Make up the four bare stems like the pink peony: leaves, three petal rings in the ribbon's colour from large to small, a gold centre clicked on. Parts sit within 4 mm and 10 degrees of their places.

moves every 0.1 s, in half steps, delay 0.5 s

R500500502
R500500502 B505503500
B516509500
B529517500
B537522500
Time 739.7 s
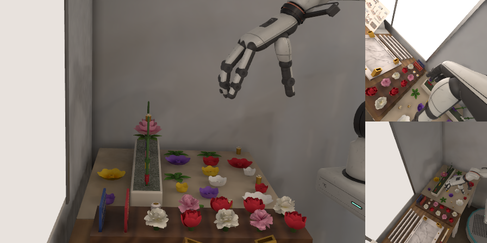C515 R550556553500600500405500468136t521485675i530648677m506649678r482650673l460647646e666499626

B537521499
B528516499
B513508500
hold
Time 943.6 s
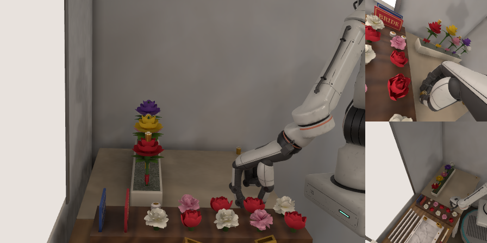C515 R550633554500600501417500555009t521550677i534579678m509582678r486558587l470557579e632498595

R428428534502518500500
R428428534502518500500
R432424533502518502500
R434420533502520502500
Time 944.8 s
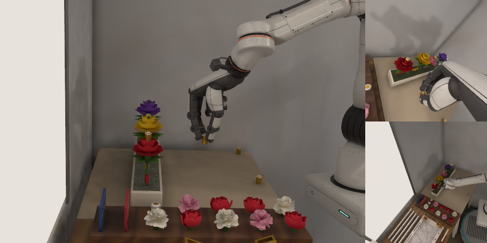C515 R517588570501600500438501578009t521550677i534579678m509582678r486558587l470557579e629498596

R428490544500512502500
R448496533500508502500t499503499i500499500m500498499r500501499l500500499
R467502522502504502500
R484502511
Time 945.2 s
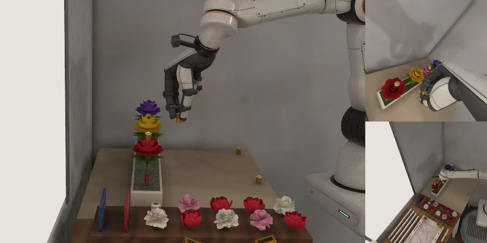C515 R498578580501600500450501586009t521550677i534579678m509582678r486558587l470557579e615501592

hold
R500498502
R502498502500500502500
hold
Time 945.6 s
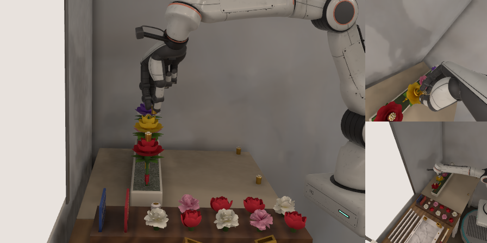C515 R482576589502600500458501591009t521550677i534579678m509582678r486558587l470557579e599507590

R502500500498500502500
R500504498496500502500
R500508500
R502510500
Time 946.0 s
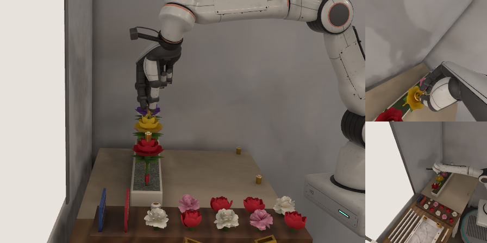C515 R480576591501600501458500591009t521550676i534579678m509582678r486559586l469557578e597508590

R504510500
R502508500
R502506502
R502504502
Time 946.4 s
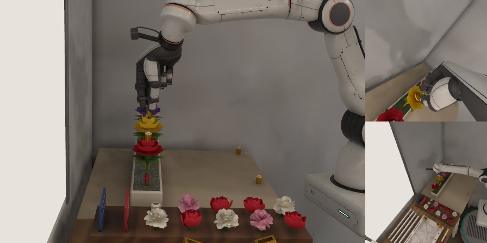C515 R479577590500600499458501591009t521550676i534579678m509582678r486559586l469557578e598508590

R502502502
hold
R502500500t500501500m500499500
Rt500499500i500500501m500499500
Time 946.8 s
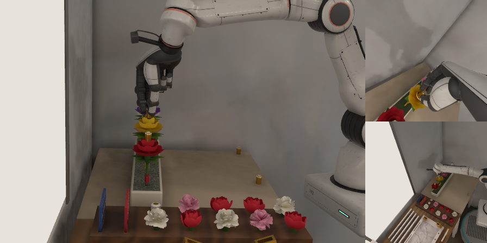C515 R479579590500600499458501591009t521550676i534579678m509582678r486559586l469557578e598508590

Ri500501500m500501500
Rt500499500i500502500m500502500
Rt500498500i500503500m500503500
Rt500497500i500504500m500504500
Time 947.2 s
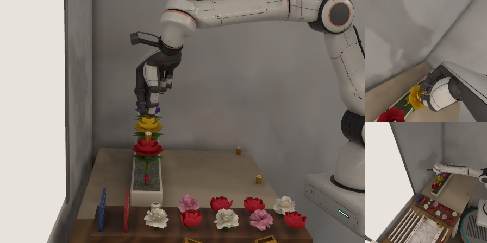C515 R479580591500600499458501591009t521550676i534579678m509582678r486559586l469557578e598508590

Rt500495500i500510499m500506500r500499503l500500502
Rt501497500i500510499m500506500r500500503l501498504
Rm500503500r500500503l501498504
Ri500501500m500500499r500500503l501499503
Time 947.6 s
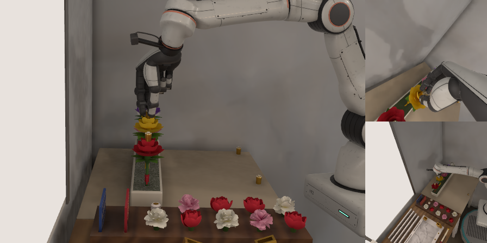C515 R479580590500600499458501591011t520549677i534580679m509583678r486559586l469557578e598508590

Ri500498500m500499500r499500503l500500502
Ri500497500l500500502
Rr500499502
hold
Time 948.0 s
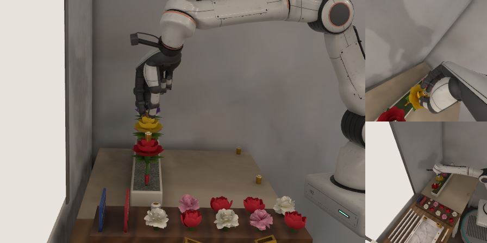C515 R479580590500600499458501591024t521544677i534589678m509589678r486558589l469556580e598508590

hold
Rr500500501
hold
R504498502
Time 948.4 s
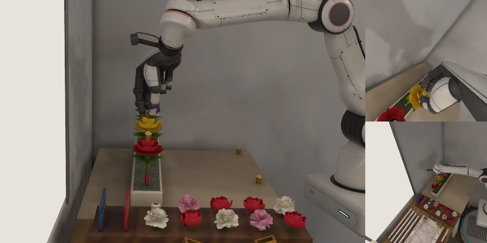C515 R479580590500600499458501591024t521544677i534590678m509589678r486558592l469555584e598508590

hold
R504498500
hold
hold
